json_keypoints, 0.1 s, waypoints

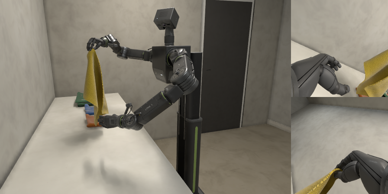R 554 -56 1362, 59 41 -70, 50 50 71, 0, tips 12 33 104, 18 44 106, 3 41 106, -11 38 102, -23 40 92. L 504 247 1020, 5 -98 -17, -100 -5 0, 50, tips 12 -8 105, 18 -71 105, 3 -71 105, -10 -71 102, -23 -74 92. Base. Camera 589 1270 1372, -27 -93 -24, -96 28 -2
{"right": {"points": [483.0, -105.0, 1445.8, 548.5, -61.3, 1354.7, 558.5, -51.2, 1368.9], "thumb": [12.1, 33.1, 104.5], "index": [18.4, 43.8, 106.0], "middle": [2.9, 41.0, 106.3], "ring": [-10.7, 37.9, 102.1], "little": [-22.9, 39.8, 91.5]}, "left": {"points": [497.9, 364.8, 1040.3, 468.4, 245.0, 1019.7, 538.6, 248.4, 1019.9], "thumb": [12.1, -8.0, 104.7], "index": [17.7, -70.9, 105.1], "middle": [3.2, -70.9, 105.2], "ring": [-10.4, -71.0, 102.4], "little": [-23.2, -73.5, 92.1]}, "base": [0.0, 0.0, 0.000]}

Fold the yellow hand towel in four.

{"right": {"points": [485.1, -108.6, 1445.9, 548.8, -62.0, 1354.9, 558.1, -51.4, 1369.1], "thumb": [19.5, 73.1, 77.6], "index": [14.9, 18.8, 92.0], "middle": [4.9, 27.3, 97.5], "ring": [-10.6, 38.8, 102.5], "little": [-22.6, 40.0, 91.2]}, "left": {"points": [496.3, 353.9, 1037.6, 466.7, 234.1, 1017.0, 537.1, 237.4, 1017.2], "thumb": [12.1, -7.8, 104.6], "index": [17.7, -70.4, 105.1], "middle": [3.2, -70.3, 105.2], "ring": [-10.3, -70.2, 102.4]}, "base": [0.3, 0.3, 0.000]}
